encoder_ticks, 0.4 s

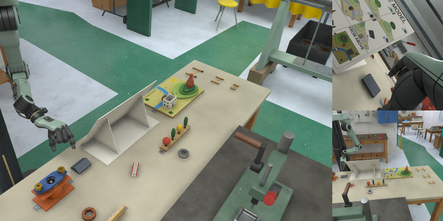R joints 109 -31 131 43 -47 -68, 83 -361 91, -9 -53 -84, 49 -76 43, 64, tips 20 -1 149, 20 112 150, 8 53 89, -14 49 79. Torso joints 720. Base. Camera -324 -1347 1121, 58 53 -62, 71 -69 8
3289,1691,3542,2534,1510,1272,64,20,-1,149,20,112,150,8,53,89,-14,49,79,720,0,0,2048

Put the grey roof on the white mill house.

3302,1749,3527,2569,1383,1097,64,20,-1,149,20,112,150,8,53,89,-14,48,79,720,0,0,2048
